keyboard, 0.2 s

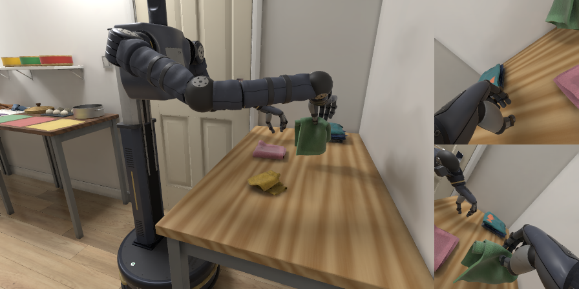R 343 195 821, 21 91 37, 45 -42 79, 9, tips 16 36 123, 21 60 125, 4 61 125, -13 55 122, -28 57 109. L 285 314 1125, 20 98 -3, -96 21 17, 23, tips 15 -28 124, 21 -66 125, 4 -66 125, -12 -67 121, -27 -69 109. Base. Camera 1172, -1 32 95, 100 2 0

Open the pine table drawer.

R> x9 B -22 0 0.0
